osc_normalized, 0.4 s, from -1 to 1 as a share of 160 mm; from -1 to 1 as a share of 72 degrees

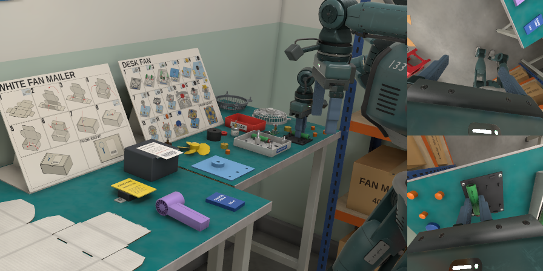R 164 -616 21, -1 0 -100, 62 78 -1, 17. L 329 256 345, 0 0 -100, 0 -100 0, 110. Base. Camera 638 1371 679, -6 -94 -33, -100 4 8

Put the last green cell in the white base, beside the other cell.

[0.045, 0.052, 0.269, -0.001, -0.002, 0.175, 1.00, 0.000, 0.000, 0.000, 0.000, 0.000, 0.000, -1.00, 0.000, 0.000, 0.000]
